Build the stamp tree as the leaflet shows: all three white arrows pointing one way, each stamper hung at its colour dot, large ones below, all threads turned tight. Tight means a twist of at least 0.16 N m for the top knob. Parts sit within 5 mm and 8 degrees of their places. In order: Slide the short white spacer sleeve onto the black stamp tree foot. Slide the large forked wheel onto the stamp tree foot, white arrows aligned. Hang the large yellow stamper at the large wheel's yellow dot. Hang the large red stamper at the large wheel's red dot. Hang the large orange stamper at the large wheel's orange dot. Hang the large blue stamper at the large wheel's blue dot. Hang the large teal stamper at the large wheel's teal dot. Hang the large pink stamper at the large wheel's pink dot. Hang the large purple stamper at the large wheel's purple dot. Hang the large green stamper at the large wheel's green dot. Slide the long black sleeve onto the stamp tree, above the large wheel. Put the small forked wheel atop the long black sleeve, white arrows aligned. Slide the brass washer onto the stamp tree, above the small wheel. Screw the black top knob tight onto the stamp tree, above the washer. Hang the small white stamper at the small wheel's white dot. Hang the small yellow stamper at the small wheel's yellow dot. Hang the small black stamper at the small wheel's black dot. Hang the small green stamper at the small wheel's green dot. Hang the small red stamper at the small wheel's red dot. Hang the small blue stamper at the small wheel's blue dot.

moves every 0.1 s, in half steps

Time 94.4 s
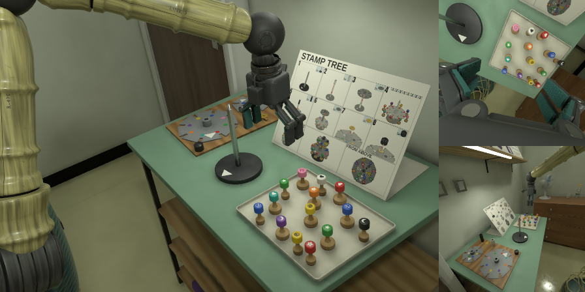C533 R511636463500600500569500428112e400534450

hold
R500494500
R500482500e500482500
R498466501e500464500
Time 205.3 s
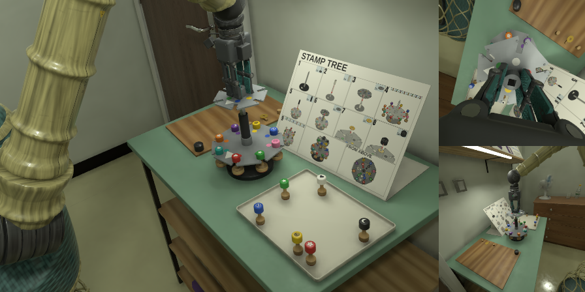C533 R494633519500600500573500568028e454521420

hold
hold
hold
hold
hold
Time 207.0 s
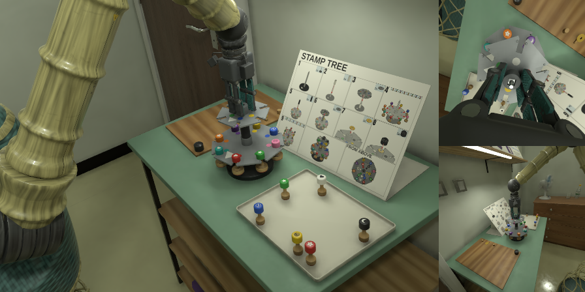C533 R494646519500600499573500568040e459524424

hold
hold
hold
hold
R500484500
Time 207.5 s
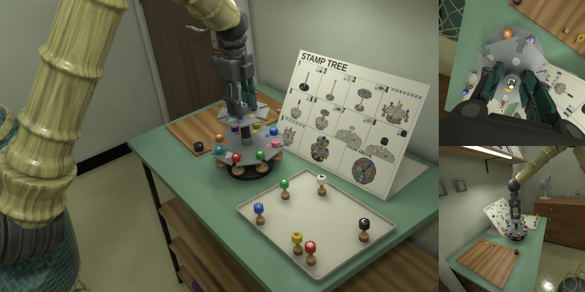C533 R494646519500600499573500568044e459524424

R498464501
R498444501
R500438506
R507456525500502500500
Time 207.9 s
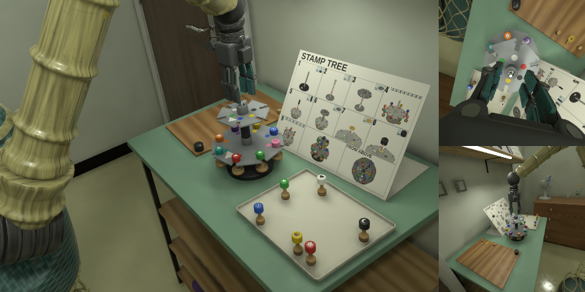C533 R494634520500600500573500568044e456522421

R512482547
R520508574500502500500
R525522593500504500500
R523536600500504500500
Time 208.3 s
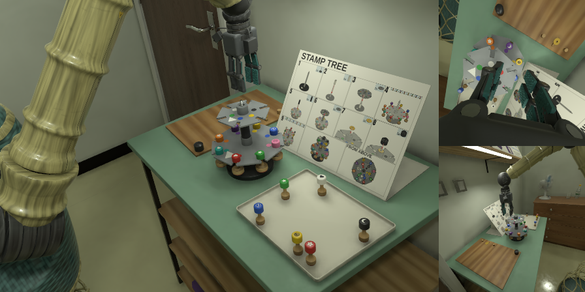C533 R499636537500600499575501566044e458526434

R522548598502504499500
R520558593502504499500
R518566587502504499500
R517574583502504499500
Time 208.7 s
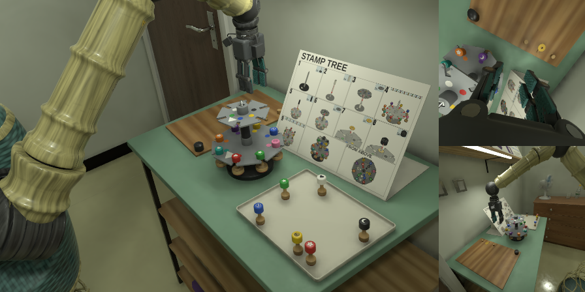C533 R504649557500600499577501564044e462538454

R514580580501504497500
R512582576501504497500
R512584574502504499500
R513586572502504499500
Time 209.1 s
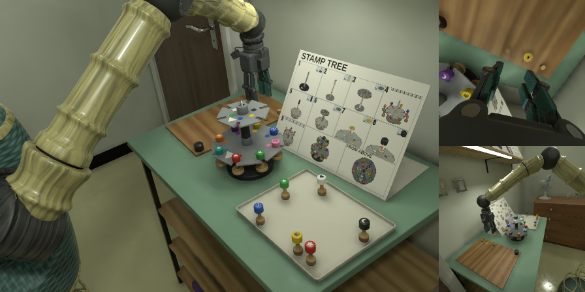C533 R507666573500600499579501562044e466554472

R512586570502504499500
R509578556
R506566540
R503546520503502497500
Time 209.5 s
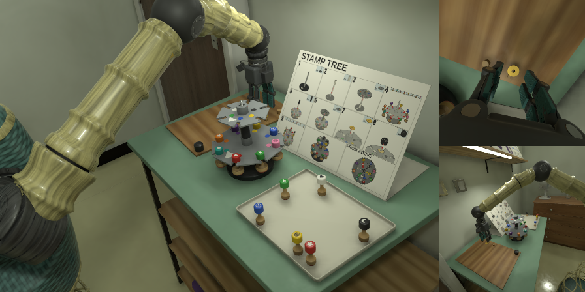C533 R509682584500600499580501561044e467570485

R502526506
R500510500
R499504498500500500500
hold
